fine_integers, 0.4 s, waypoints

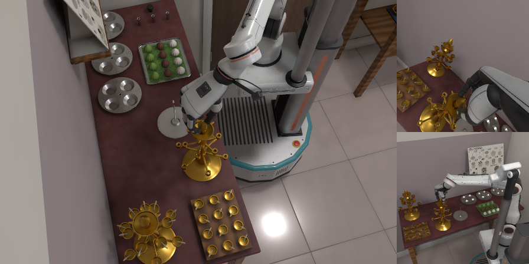R 364 493 310, 0 1 -100, 92 40 0, 11, tips 13 42 176, 29 85 178, 10 63 99, -14 59 87, -31 57 79. Base. Camera 413 1077 1358, -3 -47 -88, -100 7 0
36389,49302,31013,-17141,-26253,-123,1108,1283,4152,17629,2863,8508,17770,969,6272,9879,-1366,5892,8745,-3079,5716,7885,0,0,0

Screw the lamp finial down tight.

36350,49322,31089,-17251,-26192,-44,1386,2095,3777,17648,2189,8963,17804,970,6272,9746,-1376,5895,8717,-3027,5769,7838,-1,-1,1
